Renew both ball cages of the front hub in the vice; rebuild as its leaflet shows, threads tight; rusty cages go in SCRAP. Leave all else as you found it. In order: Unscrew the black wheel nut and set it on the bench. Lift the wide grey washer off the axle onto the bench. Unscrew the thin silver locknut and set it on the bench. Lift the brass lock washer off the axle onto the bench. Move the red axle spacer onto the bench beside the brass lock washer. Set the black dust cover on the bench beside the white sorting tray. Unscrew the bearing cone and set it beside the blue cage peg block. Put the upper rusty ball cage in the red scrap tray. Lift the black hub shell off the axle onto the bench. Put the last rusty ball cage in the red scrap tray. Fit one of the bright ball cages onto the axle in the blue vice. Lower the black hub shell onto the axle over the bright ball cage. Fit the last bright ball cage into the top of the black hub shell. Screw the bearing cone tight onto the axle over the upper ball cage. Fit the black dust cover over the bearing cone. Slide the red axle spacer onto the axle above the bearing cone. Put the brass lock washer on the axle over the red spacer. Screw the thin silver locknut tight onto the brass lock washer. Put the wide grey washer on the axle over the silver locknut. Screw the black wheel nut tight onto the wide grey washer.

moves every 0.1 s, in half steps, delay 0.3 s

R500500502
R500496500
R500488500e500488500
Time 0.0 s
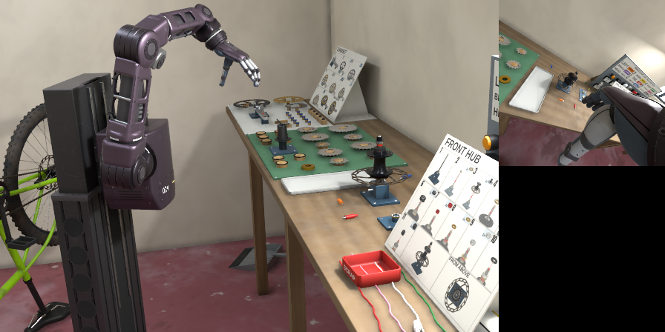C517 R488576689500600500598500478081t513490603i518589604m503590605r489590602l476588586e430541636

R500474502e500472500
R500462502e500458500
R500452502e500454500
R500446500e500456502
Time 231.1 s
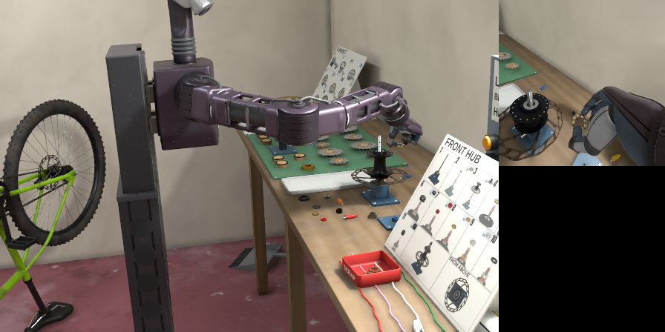C517 R591617660485593534591500541012t515521591i514555592m505537557r492535551l482534546e523583595

R481508549
R488516527502498499500t500501499i501496498m500500501l500500501
R495512510m500500502r500500501
hold
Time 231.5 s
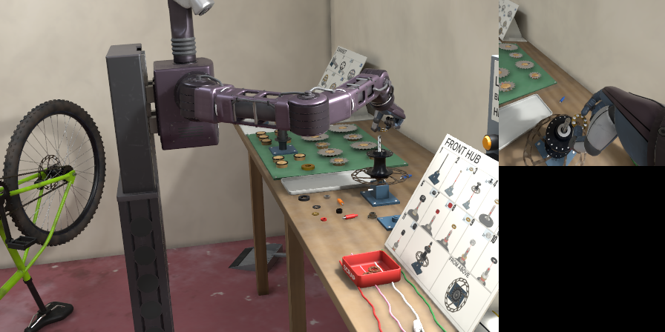C517 R584613680481593532587500550012t514522591i514555592m505537554r492535549l482534544e528580603

Rt499502499l500500501
hold
hold
R501504502
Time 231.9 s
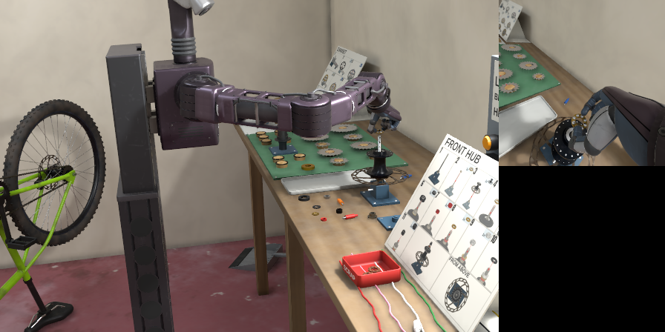C517 R583616683481593532586500551012t514521591i515555592m505537556r491535549l482534545e529582604

R504510501
R504514501
R501516502
R499522503
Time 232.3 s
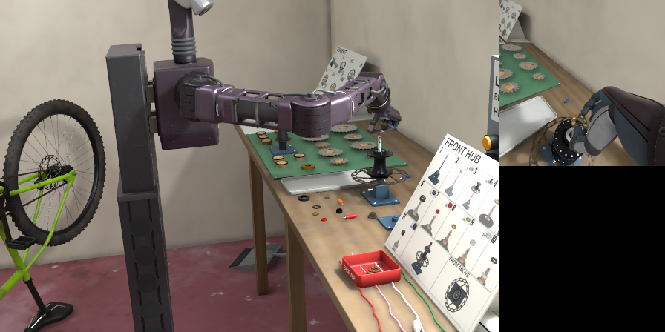C517 R583616683481593532586500551012t514521591i515555592m505537556r491535550l482534545e529582605

R496532501
R496540501
R498544501
R499534503
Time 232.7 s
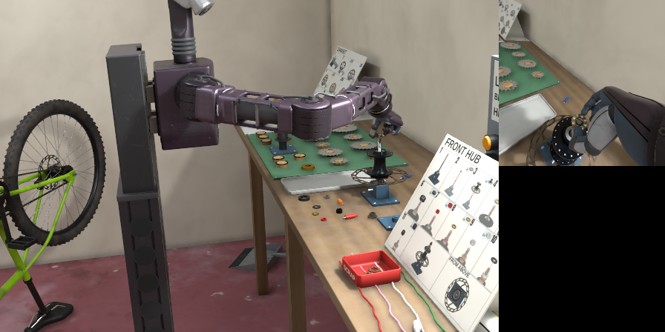C517 R584620683481593532586500551012t514521591i515555592m505537556r491535550l482534545e529584605

R499522503t500501499i500497499m500500501r500500501
R498508501500498500500i500499500m500500501r500500501
R498502501t500499500i500501500m500500499r500500499
Rt499496500i500503500m500500499r500500499
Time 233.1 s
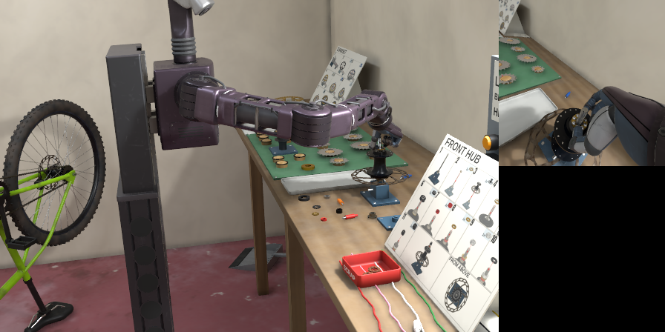C517 R584628683481593532586500551012t514521591i515555592m505537556r491535550l482534545e529588605

Rt499494501i500506500
Rt499493501i499508500m500499503r500499502l500499502
Rt499494500i499508500m500499504r500499504l501499502
Rt499495500i499503500m500500505l501499503
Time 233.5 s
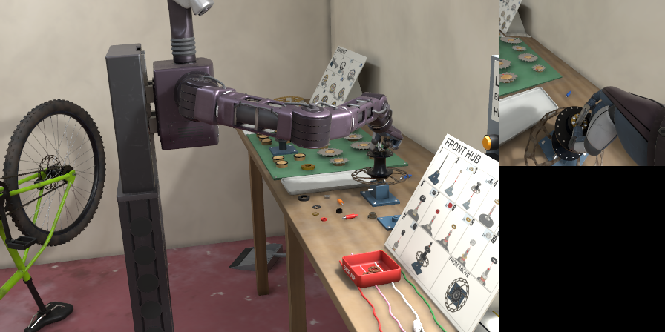C517 R584629683481593532586500552014t514520591i515556592m505537556r491535550l482534546e529588605

R496492501t499496500r500499503l501499502
R496476501i500498500m500500502r500500502
R499454503t500501500l500500501
R499434503t500503500m500500501r500500501l500500501e504464499
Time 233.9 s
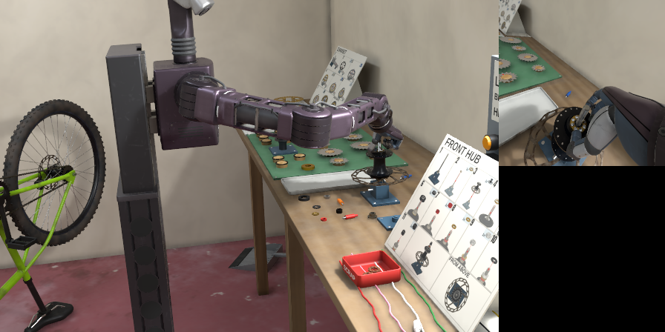C517 R584629683481593532586500552023t514515590i514564592m505536560r492534553l482533548e529588605

R497432503
R496444501t500502500
R496466501
hold
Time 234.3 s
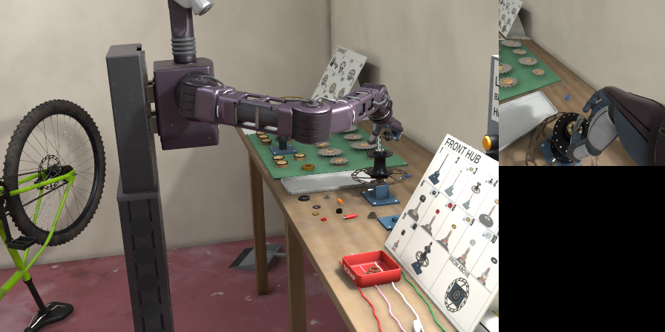C517 R584621683481593532586500552023t513514591i514563592m505537562r492534555l482533549e529584605

R499496503
hold
hold
hold
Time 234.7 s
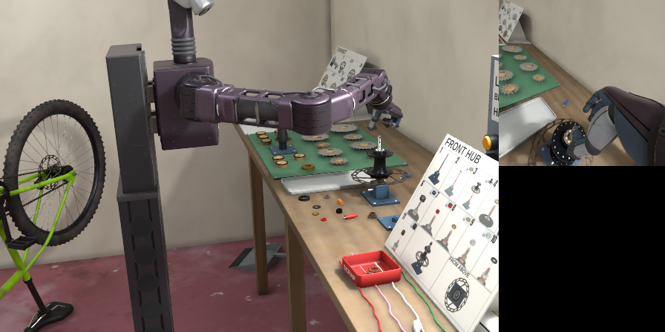C517 R584613683481593532586500552021t513516591i514563592m505537562r492534555l482532550e530581605

Rt500499502i499503503
Rt501493509i498510510
Rt501483513i499520512
Rt501478510i500521508
Rt500482504i501513503
Rt499490500i501507499
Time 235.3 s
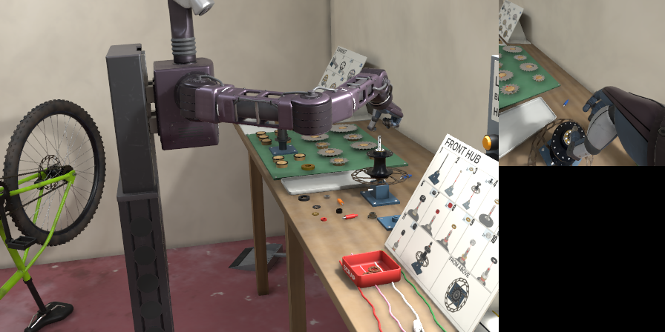C517 R584613683481593532586500552029t514512596i512570599m505537562r492534555l482532550e530581605

Rt498495499
Rt499497500
hold
Ri500503499
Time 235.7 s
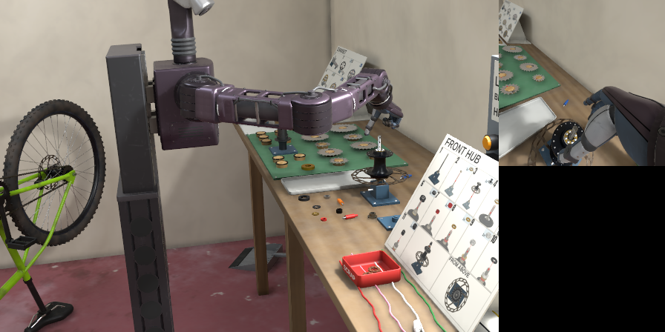C517 R584613683481593532586500552058t514492603i513588604m505537562r492534555l482532550e530581605

R497494499t500516501i500489500
R495484493t500517501i500487500
R491482482497498499500i500488500
R484490467t500512500i500489500
R480500454t500514500i500487500
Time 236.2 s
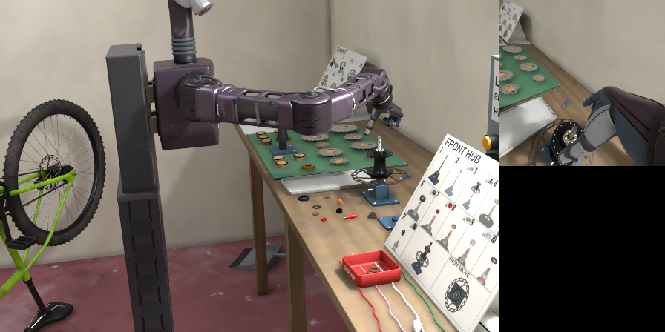C517 R584613682481593532586500552049t513497604i513580606m505537562r492534555l482532550e530580605

R479506448497500499500t500514500i500488500
R479510448497498499500t500501500i500499500
R481514452497498499500t500504499i500495499m500500499r500500499l500501499
R481518454497498499500t500502500i500496500m500500501r500500501l500500501
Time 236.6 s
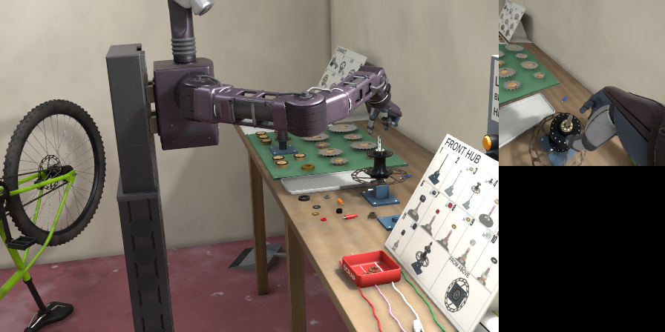C517 R581611675481593531585500552024t513514605i513565605m505537562r492534555l482532550e526580600

R481522454495498498500t500503500m500500501l500500501
R483528457t500499500i500501500m500500501r500500501
R484534461497498499500t500504499i500495499m500500499r500500499l500500499
R485538465497498497500t500502500i500499500m500500499r500500499l501500500
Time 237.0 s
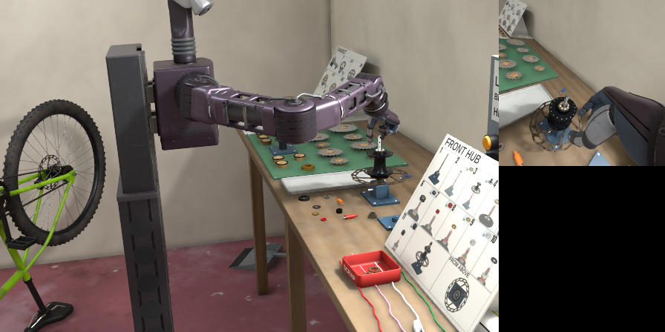C517 R578615664482594529585500553017t513519604i513559605m505537562r492534555l482533550e520581592

R486544467495498498500t500503500i500497500l501500499
R487546470495498498500t500506499i500494499m500500498r500500498l501500498e479506484
R489548476t500501500i500499500m500500501r500500501l500501500e483506487
R491550480497498499500t500498501i500502501m500500501r500500501l500500501
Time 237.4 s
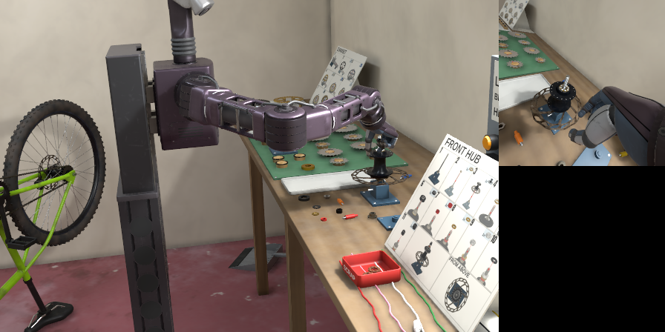C517 R575622656484595526584499554013t513521604i513557605m505537562r492534555l482533550e514583587

R492552484497498497500
R493552487495500498500
R495554491495500498500
R495554493
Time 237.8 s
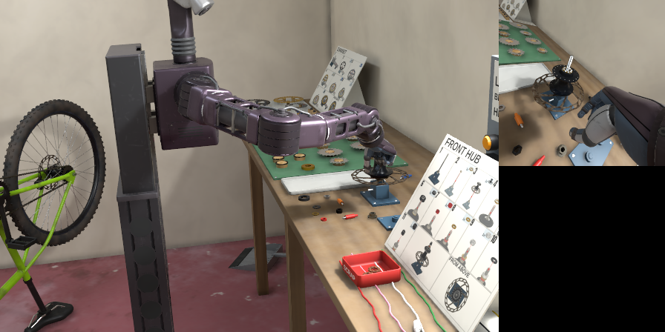C517 R573632651484596524583500556012t513522604i513557605m505536562r492534555l482533550e510585584

R496556495497498499500
R497556497497498499500
R497556499
R497550499499500498500
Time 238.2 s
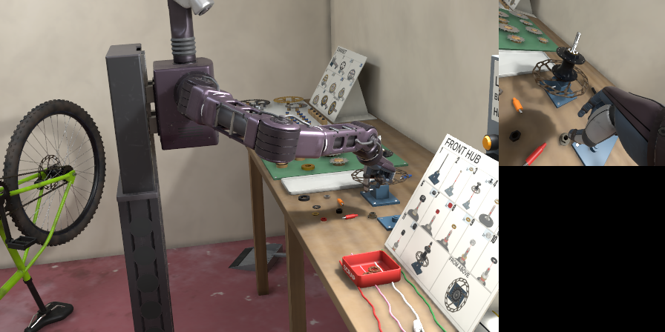C517 R572644648486597521583500556014t513520605i513558606m505537562r492534556l482533550e509589584

R498540501
R498524501497500499500
hold
R499502503
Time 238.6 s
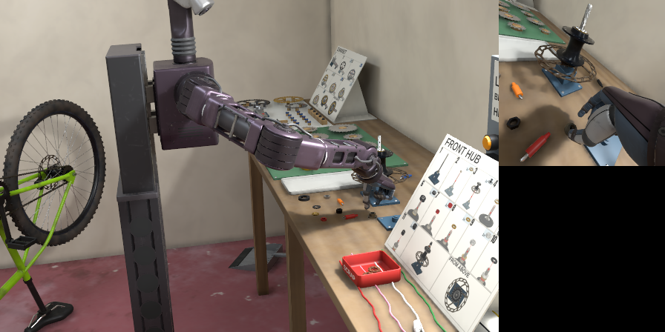C517 R572655647486597521582500557014t513520605i513558606m505537562r492534556l482533550e509593585

hold
hold
hold
hold
hold
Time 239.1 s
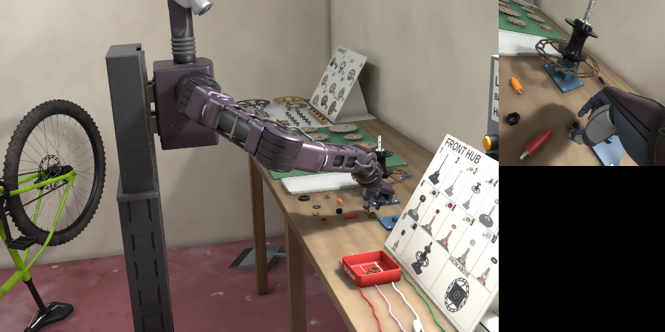C517 R572657648486597520582500557014t513520605i513558606m505537562r492534556l482533550e510595586

R501498502
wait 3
R496506501500504500500
R494512502502506499500
R496516501
R498514501500502500500t500507500i500493500
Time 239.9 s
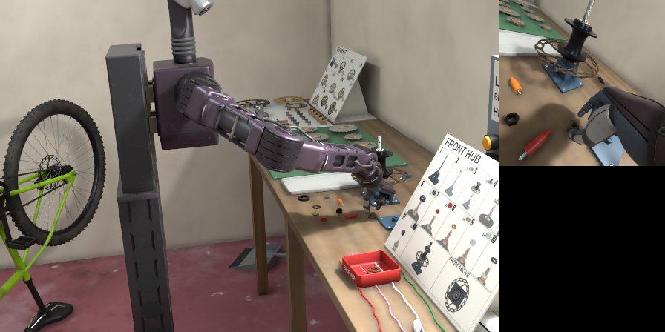C517 R572657648486597520582500557014t513520605i513558606m505537562r492534556l482533550e510595586

R499510503
Ri500493500
Rt500502499i501492499
Rt500501499i501492499
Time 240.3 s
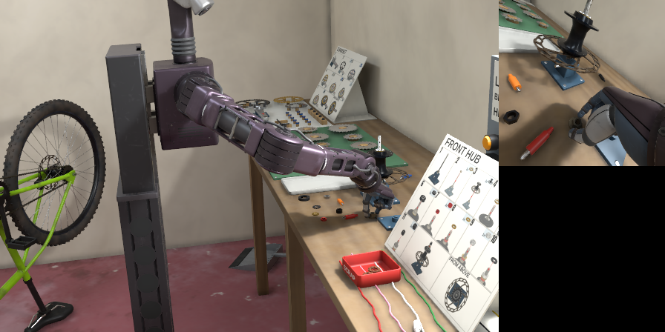C517 R572660647487597521584500554010t513523605i513555606m505537562r492534556l482533550e510596586

Rt500503499i501496499
Rt500509498i500494498m500500499r500500499l500500499
Rt501515496i501491496m500500497r500500497l500500498
R499498503t501516495i501488495l501500498
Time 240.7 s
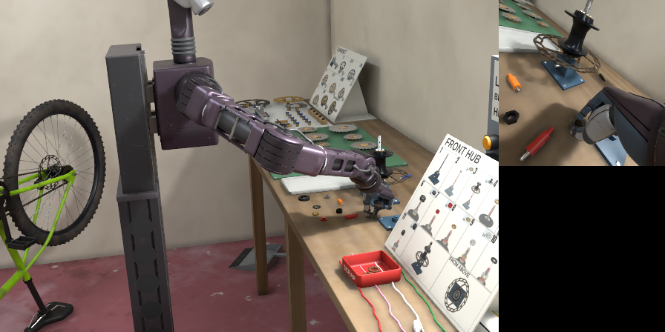C517 R572660648487597521584500554006t513524605i514549606m505537562r492534556l482533550e510596586

R501490502i502488496m500500497l501500498
R501482502t501513496m500500497r500500498l501500498
R498474501t501509498i501490497r500500498
R496468501500498500500t501505499i501493498m500500497r500500498l500500498e500478494
